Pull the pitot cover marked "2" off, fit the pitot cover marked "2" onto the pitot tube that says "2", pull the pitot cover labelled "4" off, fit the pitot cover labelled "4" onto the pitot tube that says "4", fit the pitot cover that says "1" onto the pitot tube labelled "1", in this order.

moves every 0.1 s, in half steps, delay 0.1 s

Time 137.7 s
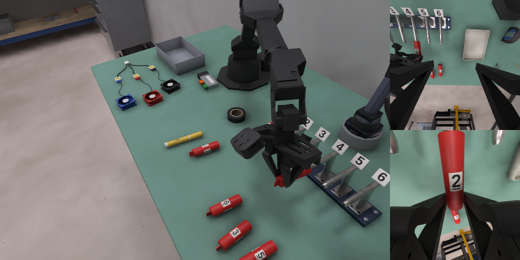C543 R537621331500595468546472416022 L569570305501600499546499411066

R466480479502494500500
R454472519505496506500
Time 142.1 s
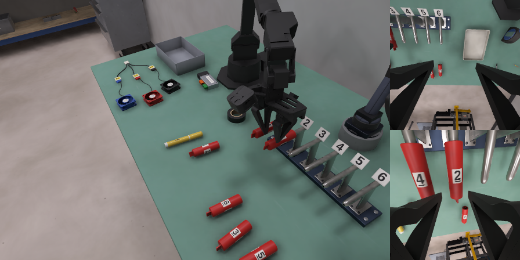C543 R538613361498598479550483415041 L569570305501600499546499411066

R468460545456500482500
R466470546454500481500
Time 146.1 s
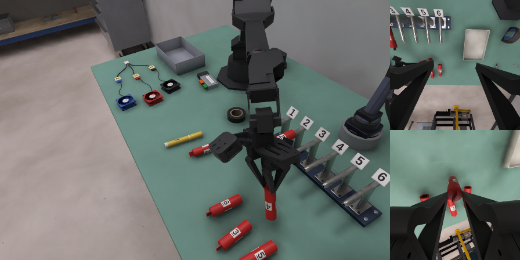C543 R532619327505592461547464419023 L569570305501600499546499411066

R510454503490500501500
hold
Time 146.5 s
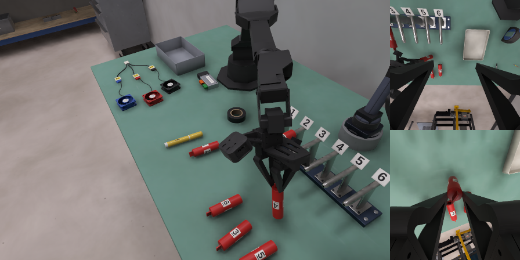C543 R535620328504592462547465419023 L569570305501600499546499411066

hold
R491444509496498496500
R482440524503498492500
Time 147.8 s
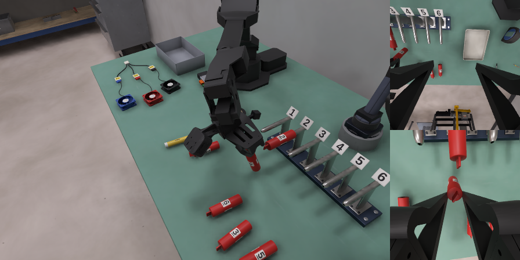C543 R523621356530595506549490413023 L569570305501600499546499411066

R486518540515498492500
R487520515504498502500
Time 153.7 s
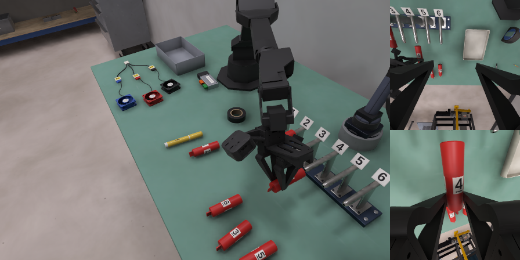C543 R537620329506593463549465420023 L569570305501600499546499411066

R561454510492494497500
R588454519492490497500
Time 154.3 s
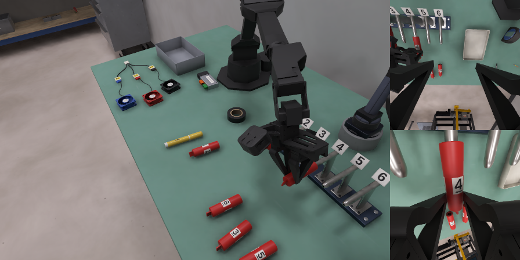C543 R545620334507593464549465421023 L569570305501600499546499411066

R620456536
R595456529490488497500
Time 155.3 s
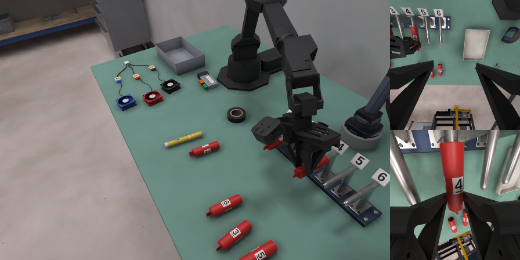C543 R553620338507592461548463421027 L570570305501600499546499411066

R491460493
hold
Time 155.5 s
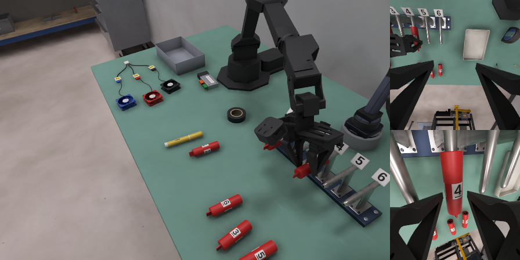C543 R554620338508592462549463421038 L570570305501600499546499411066

hold
hold
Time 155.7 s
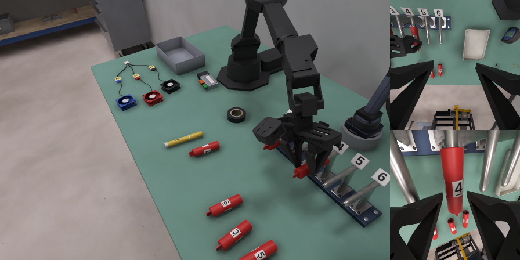C543 R553620338508592462548463421038 L570570305501600499546499411066

hold
R496438500490500499500
R491416509488500499500
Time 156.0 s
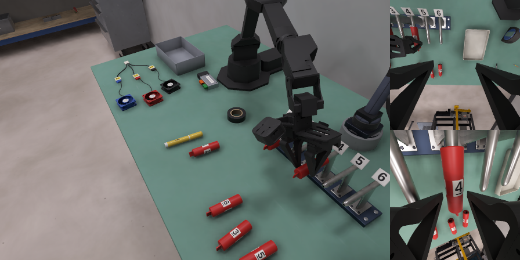C543 R553620338508592461548463421038 L570570305501600499546499411066

R480396522490500499500
R463392536496502500508
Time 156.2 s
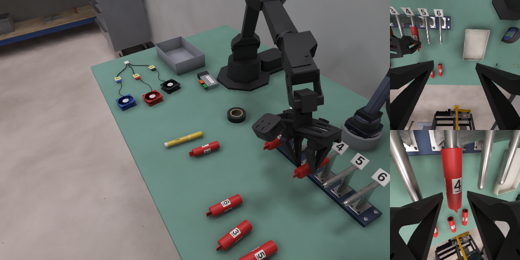C543 R553617339508592461548462421038 L570570305501600499546499411066

R437416549502504502500
R411442557508506501500
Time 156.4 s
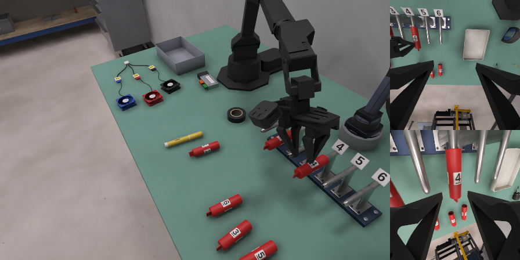C543 R550611342508592461548463421044 L570570305501600499546499411066

R394464561512506503500
R386476566514508503500
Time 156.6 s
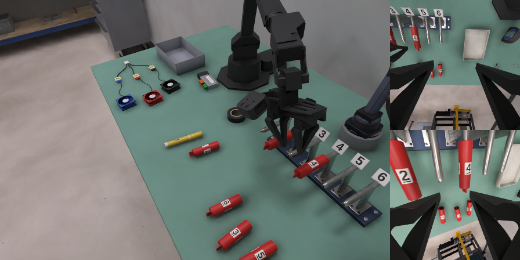C543 R546609345507593464548465420046 L570570305501600499546499411066

R388486566515508505500
R394494565513508505500
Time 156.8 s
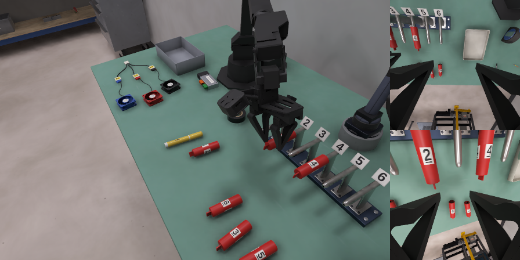C543 R536610350506595470547471417046 L570570305501600499546499411066

R394504565513506505500
R394512565513506505500
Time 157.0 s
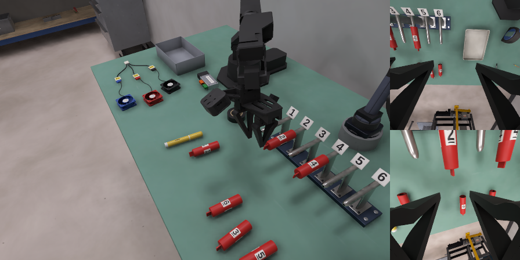C543 R527612355504597475545476414046 L570570305501600499546499411066

R392528565517506504500
R392542563519508504500
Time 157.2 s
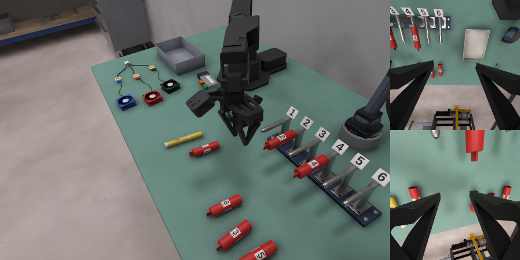C543 R519615360503598480544481412046 L570570305501600499546499411066

R398550563519508504500
R402558560519506504500
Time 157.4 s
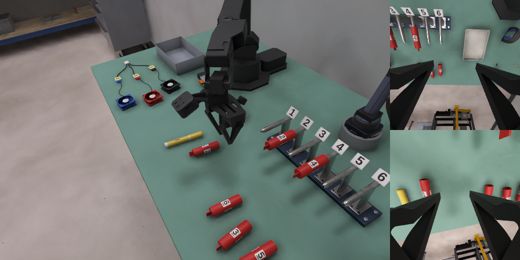C543 R511618365501599485543486411046 L570570305501600499546499411066

R411552555517506504500
R420542546513504505500
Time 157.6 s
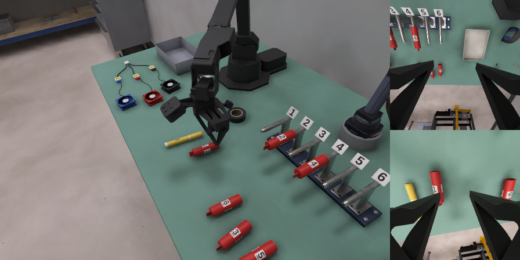C543 R501624372500600492541493409046 L570570305501600499546499411066

R441528534510504503500
R462518522
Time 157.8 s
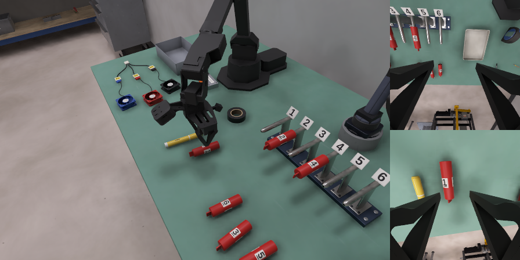C543 R495628376499600496539497408046 L570570305501600499546499411066

R479506512
R490500505
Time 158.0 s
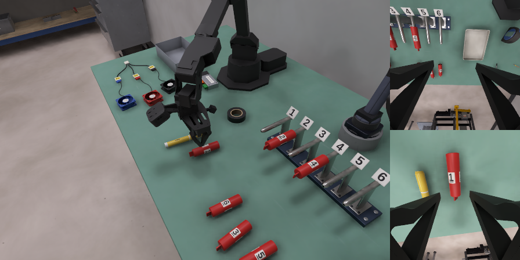C543 R492629377499600498539498408046 L570570305501600499546499411066

R494498501
hold
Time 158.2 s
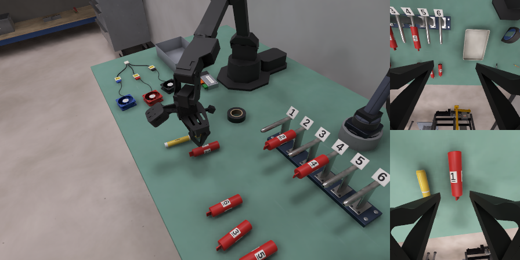C543 R491630378499600498539499408046 L570570305501600499546499411066

hold
hold
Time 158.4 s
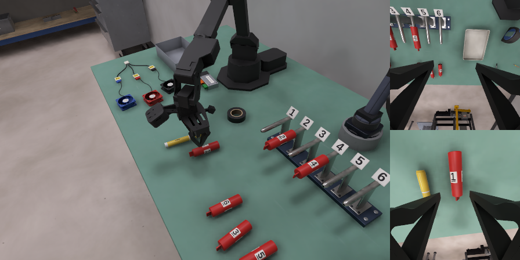C543 R491630378499600499539499408046 L570570305501600499546499411066

R495510492498498502500
R495526486496496502500
R494542484
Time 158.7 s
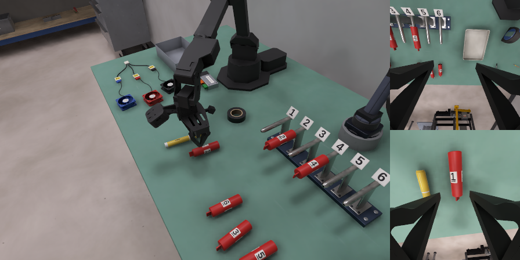C543 R491630378499600499539499408046 L570570305501600499546499411066

R497550486496496502500
R499546490
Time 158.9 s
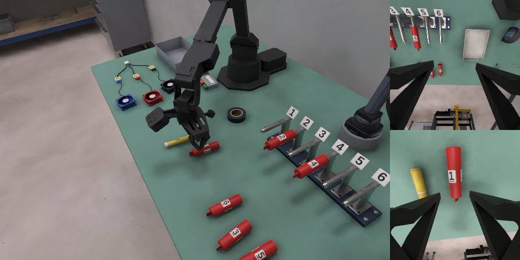C543 R491634377498600498540499408046 L570570305501600499546499411066

R501536494
R502520496
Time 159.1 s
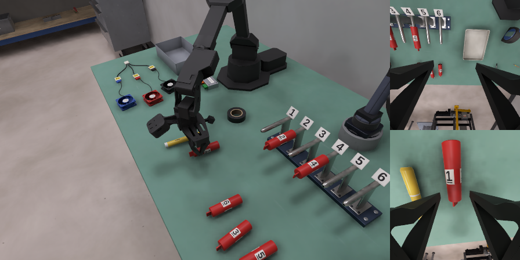C543 R490639376498600498540499408046 L570570305501600499546499411066

R502508496
hold
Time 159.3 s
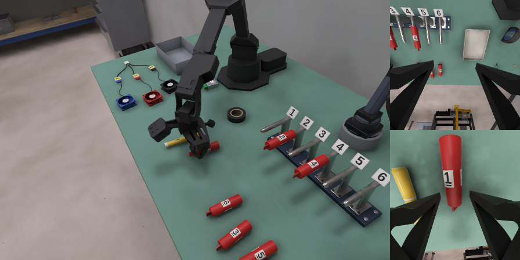C543 R491641376498600498540499408046 L570570305501600499546499411066

hold
hold
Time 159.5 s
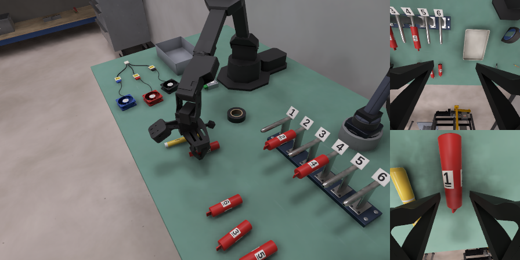C543 R490642376498600498540499409046 L570570305501600499546499411066

R502496496498498502460
R502496496498498502460
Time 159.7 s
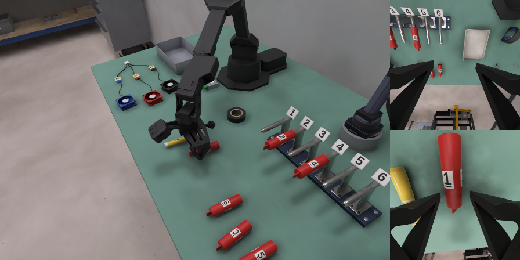C543 R490642376498600498540499409046 L570570305501600499546499411066

R502494496498498500460
R502494496498500500467
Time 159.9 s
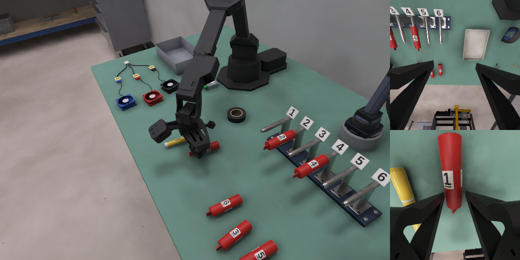C543 R491642376498600498541499409034 L570570305501600499546499411066

hold
hold
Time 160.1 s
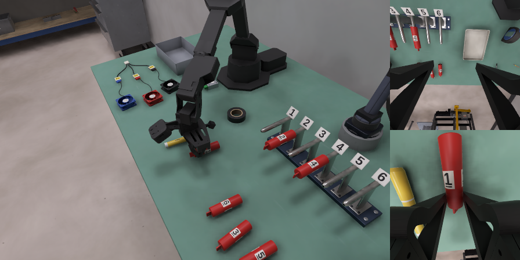C543 R491642376498600498541499409023 L570570305501600499546499411066

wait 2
R495464490494500503500
R494434482490500503500
R507406473482498500500
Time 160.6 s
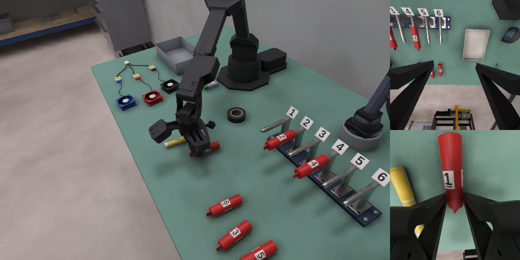C543 R491642376498600498541499409023 L570570305501600499546499411066

R522386462470496497500
R544390453461494492500
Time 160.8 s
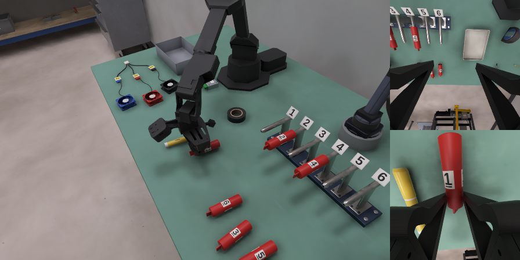C543 R491641376498600498541499409023 L570570305501600499546499411066

R559408448457492488500
R571426449454492486500
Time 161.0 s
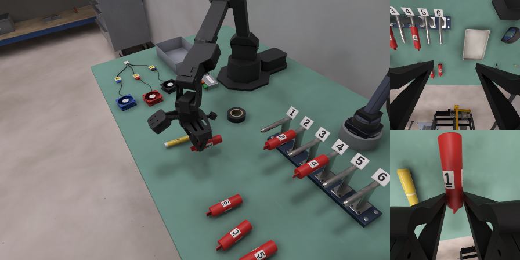C543 R492634374500600491542492409023 L570570305501600499546499411066

R575432448452492485500
R573430446452492485500
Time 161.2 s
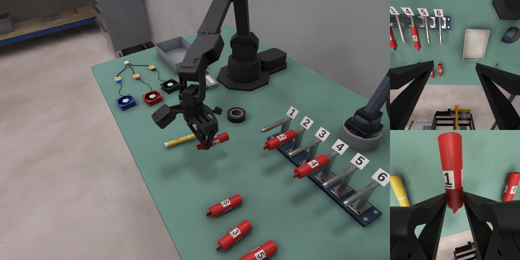C543 R497629370505598481543481412023 L570570305501600499546499411066

R569430447452492485500
R568436459459494488500
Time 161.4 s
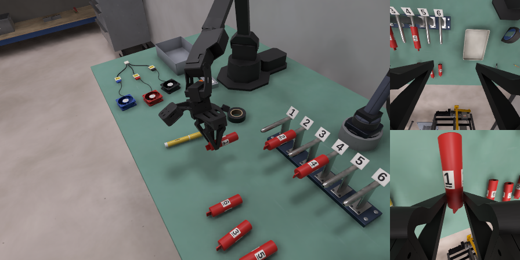C543 R505625365511594468544467417023 L570570305501600499546499411066

R566446473467496489500
R555454488475500494500
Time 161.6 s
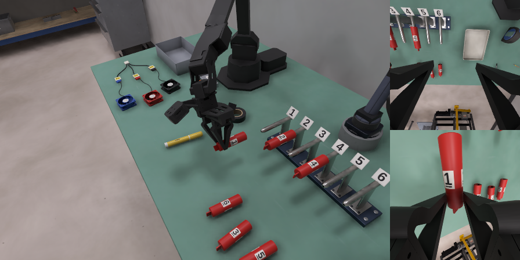C543 R510622362516590459545456422023 L570570305501600499546499411066

R540462498484500498500
R524466500
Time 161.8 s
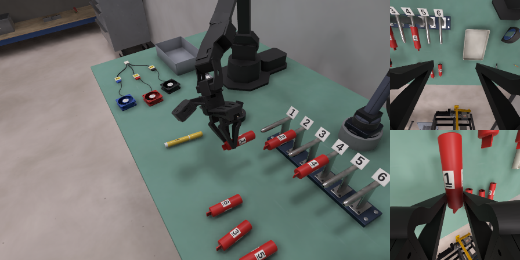C543 R515621361519587454544451425023 L570570305501600499546499411066

hold
hold
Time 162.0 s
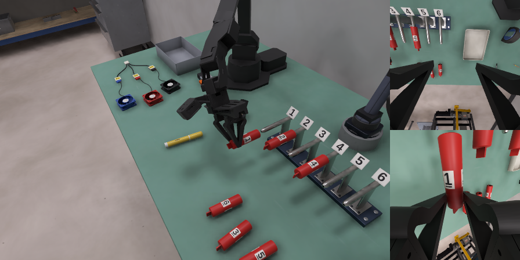C543 R517620361519586453544449426023 L570570305501600499546499411066

hold
R508474501494500499500
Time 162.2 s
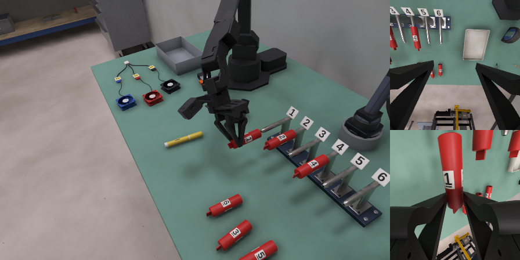C543 R518620361519586453544449426023 L570570305501600499546499411066

R517476506496500496500
R531476511496498496500
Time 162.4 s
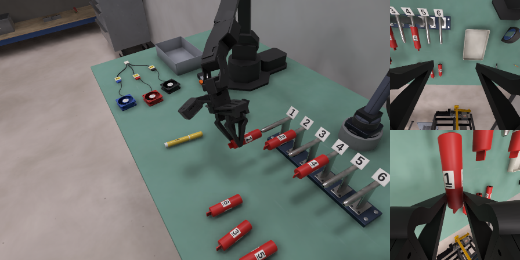C543 R518620362520586453543449425023 L570570305501600499546499411066

R547474511496496498500
R566474515496492498500
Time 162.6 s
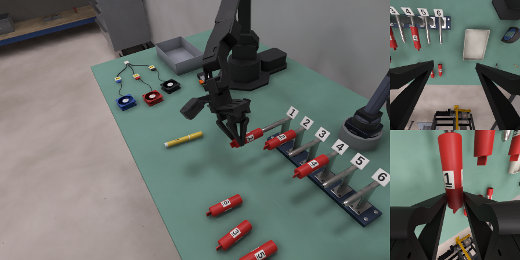C543 R520621363521586454543449425023 L570570305501600499546499411066

R578476520498490498500
R587478523498490498500
